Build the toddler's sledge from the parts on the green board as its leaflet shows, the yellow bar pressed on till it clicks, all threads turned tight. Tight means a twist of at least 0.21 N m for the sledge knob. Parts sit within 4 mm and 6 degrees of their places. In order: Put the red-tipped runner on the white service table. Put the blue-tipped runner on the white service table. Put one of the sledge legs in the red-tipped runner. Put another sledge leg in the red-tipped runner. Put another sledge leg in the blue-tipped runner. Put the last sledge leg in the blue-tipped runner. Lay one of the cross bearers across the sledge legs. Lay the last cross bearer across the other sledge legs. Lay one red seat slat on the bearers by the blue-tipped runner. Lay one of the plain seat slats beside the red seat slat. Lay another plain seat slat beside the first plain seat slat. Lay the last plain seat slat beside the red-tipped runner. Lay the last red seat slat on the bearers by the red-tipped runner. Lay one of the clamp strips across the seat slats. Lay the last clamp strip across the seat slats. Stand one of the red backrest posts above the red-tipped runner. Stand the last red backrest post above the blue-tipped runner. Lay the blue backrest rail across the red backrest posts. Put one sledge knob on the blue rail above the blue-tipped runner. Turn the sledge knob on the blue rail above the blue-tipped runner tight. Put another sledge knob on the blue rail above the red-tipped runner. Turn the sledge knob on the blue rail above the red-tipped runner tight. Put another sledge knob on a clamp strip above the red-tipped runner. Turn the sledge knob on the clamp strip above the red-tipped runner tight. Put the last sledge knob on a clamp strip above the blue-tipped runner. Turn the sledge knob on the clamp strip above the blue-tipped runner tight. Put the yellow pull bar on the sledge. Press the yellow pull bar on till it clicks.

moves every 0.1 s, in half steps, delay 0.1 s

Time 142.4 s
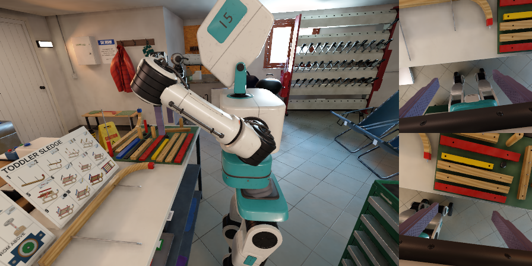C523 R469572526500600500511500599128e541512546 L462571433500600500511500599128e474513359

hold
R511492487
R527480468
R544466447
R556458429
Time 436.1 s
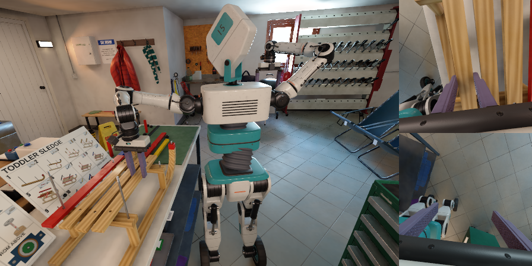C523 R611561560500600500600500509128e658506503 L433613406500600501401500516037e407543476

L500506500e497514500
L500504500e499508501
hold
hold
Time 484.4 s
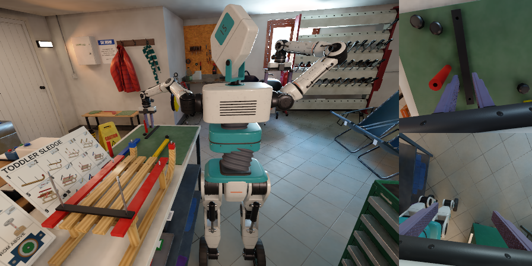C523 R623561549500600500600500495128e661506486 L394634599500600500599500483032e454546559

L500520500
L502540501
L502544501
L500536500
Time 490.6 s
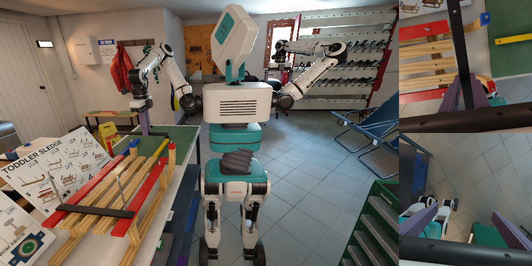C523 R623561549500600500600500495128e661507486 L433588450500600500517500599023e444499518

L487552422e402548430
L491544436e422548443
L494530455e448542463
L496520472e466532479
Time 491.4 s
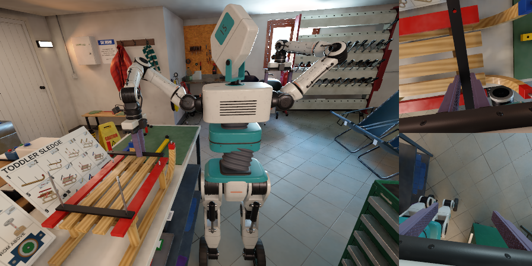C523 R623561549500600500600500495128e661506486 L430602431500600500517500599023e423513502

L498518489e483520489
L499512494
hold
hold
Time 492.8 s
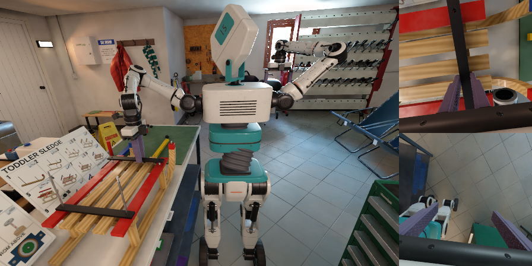C523 R623561549500600500600500495128e661506486 L430608429500600500517500599023e417522500

hold
L500502500
hold
hold
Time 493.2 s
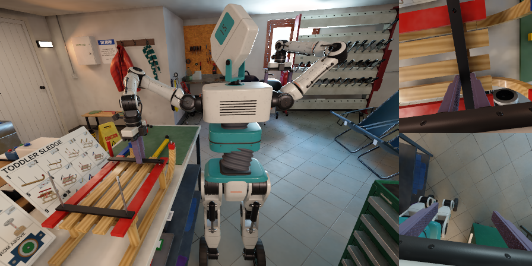C523 R623561549500600500600500495128e661506486 L430608429500600500517500599023e416524500

hold
hold
L500502500e497508500
L500506500e492518501
L500508500e490520500
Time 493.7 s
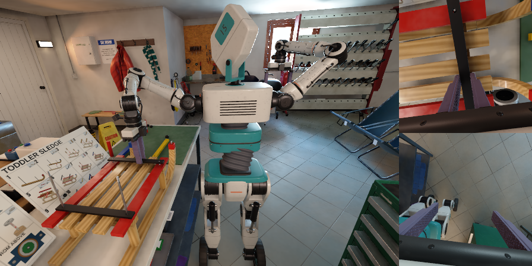C523 R623561549500600500600500495128e661506486 L430609429500600500517500599023e415526501

L500510500e491518498
L500510500e493518500
L500508500e493518500
L500504500
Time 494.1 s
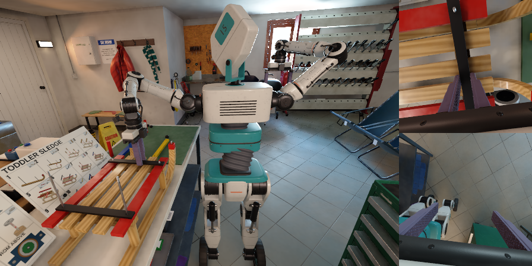C523 R623561549500600500600500495128e661506486 L430611429500600500517500599023e414529501

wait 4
L502500501
hold
hold
L502500501500500500510
L502500501500500500509
hold
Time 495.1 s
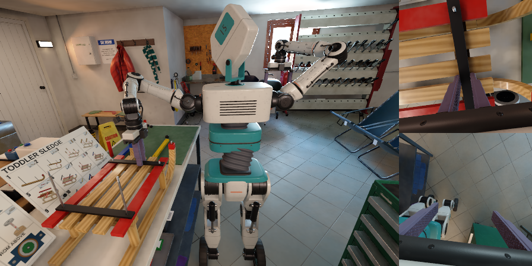C523 R623561549500600500600500495128e661506486 L430612429500600500516500599023e413530501

L501500498
hold
hold
L500494500
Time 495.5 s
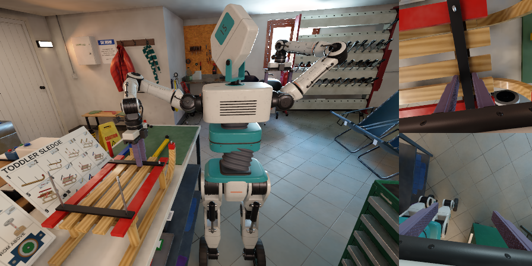C523 R623561549500600500600500495128e661506486 L430612429500600500516500599032e413530500

L500470500e495516506
L500442500e494520508
L500434500
L499440502
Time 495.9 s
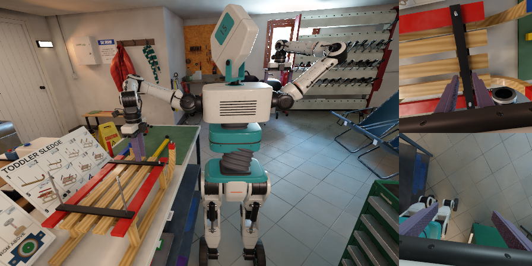C523 R623561549500600500600500495128e661506486 L430603429500600500516500599032e412532502

L499466502
L500490500
hold
hold
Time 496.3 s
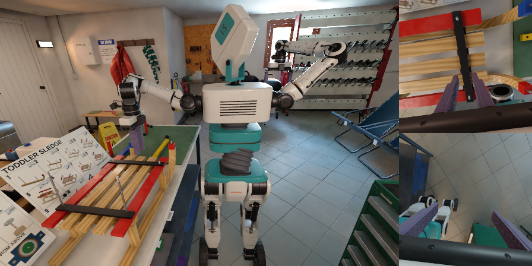C523 R623561549500600500600500495128e661506486 L430597429500600500516500599032e413531502

L491502531500508503500
L480506565502516504500
L471508594501524506500
L467508613502528507500
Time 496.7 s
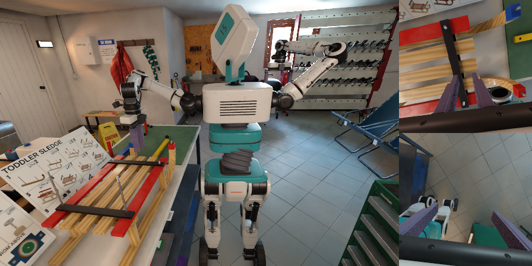C523 R623561549500600500600500495128e661506486 L427598438498600501525500597032e416528509

L466508620504530508500
L466510620504530508503
L465510622504530508500
L464510623507532508500
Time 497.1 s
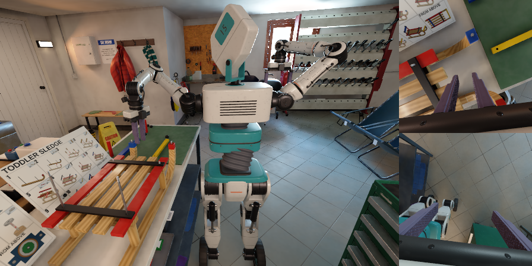C523 R623561549500600500600500495128e661506486 L420600465492600503546501589032e433522534

L465510622508532506500
L463508620510530507500
L462508622508530509500
L463508625508530509500
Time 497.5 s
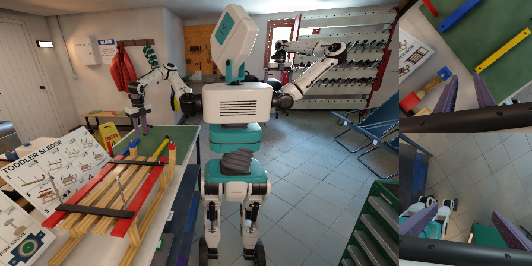C523 R623561549500600500600500495128e661506486 L412602492489599510566500575035e453523549

L463506625510532507500
L464506623511532506500
L464506623511530506500
L463506625511530506500
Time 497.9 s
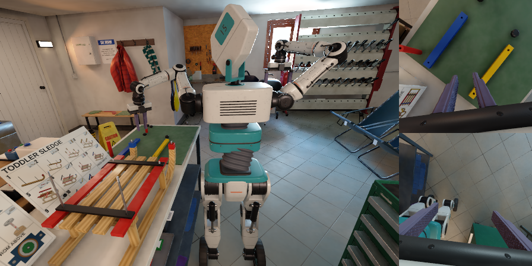C523 R623561549500600500600500495128e661506486 L405605519488598517582500557035e467525556

L464506626511530506500
L464506626511530506500
L463506625511532506500
L463504625512532504500
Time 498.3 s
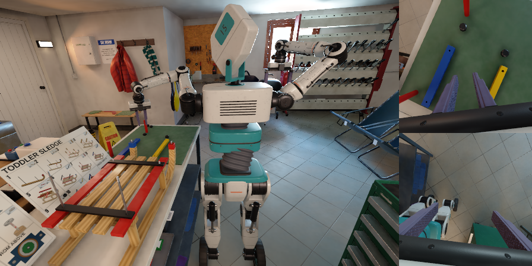C523 R623561549500600500600500495128e661506486 L397607550491596526595500533035e472530559

L464504623512530504500
L464504623512530504503
L464504626513530503500
L465504625512530501500e450516492
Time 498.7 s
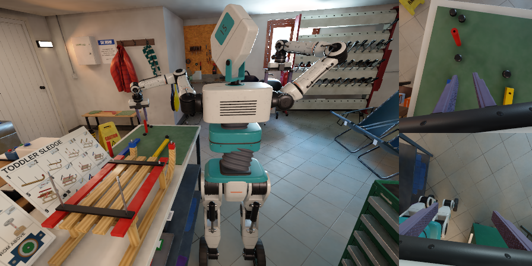C523 R623561549500600500600500495128e661506486 L391609574496594533599500512035e469533560

L465504622512530501500e441518488
L464502616512530501500
L470500595512524501500
L478498569509516502500
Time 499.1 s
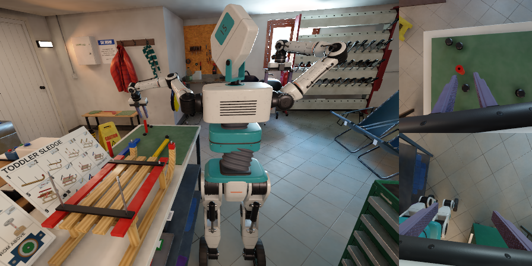C523 R623561549500600500600500495128e661507486 L385611600506592539599499489038e456539558

L486496537506508502500
hold
hold
hold
